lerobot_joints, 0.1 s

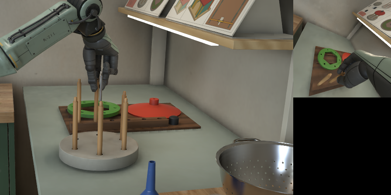R joints -10 32 90 23 -93 -34, 690 203 143, 0 0 -100, 63 78 0, 6, tips 20 44 149, 31 69 151, 8 70 150, -13 48 79. Torso joints 733. Base. Camera 396 -1017 436, 33 91 -25, 94 -33 5
{"j1.pos": -9.9, "j2.pos": 32.0, "j3.pos": 90.2, "j4.pos": 23.3, "j5.pos": -92.6, "j6.pos": -33.9, "grip.pos": 6, "thumb_x.pos": 19.8, "thumb_y.pos": 43.8, "thumb_z.pos": 149.1, "index_x.pos": 31.1, "index_y.pos": 68.5, "index_z.pos": 150.6, "middle_x.pos": 8.4, "middle_y.pos": 70.0, "middle_z.pos": 150.0, "ring_x.pos": -13.3, "ring_y.pos": 48.2, "ring_z.pos": 79.3, "t1.pos": 733.1, "forward.pos": 0.0, "left.pos": 0.0, "turn_left.pos": 0.0}

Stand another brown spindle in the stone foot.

{"j1.pos": -10.0, "j2.pos": 31.9, "j3.pos": 90.2, "j4.pos": 23.3, "j5.pos": -92.4, "j6.pos": -33.9, "grip.pos": 0, "thumb_x.pos": 19.8, "thumb_y.pos": 48.7, "thumb_z.pos": 149.2, "index_x.pos": 31.2, "index_y.pos": 62.2, "index_z.pos": 150.6, "middle_x.pos": 8.4, "middle_y.pos": 64.5, "middle_z.pos": 150.0, "ring_x.pos": -13.3, "ring_y.pos": 48.3, "ring_z.pos": 79.2, "t1.pos": 733.1, "forward.pos": 0.0, "left.pos": 0.0, "turn_left.pos": 0.0}
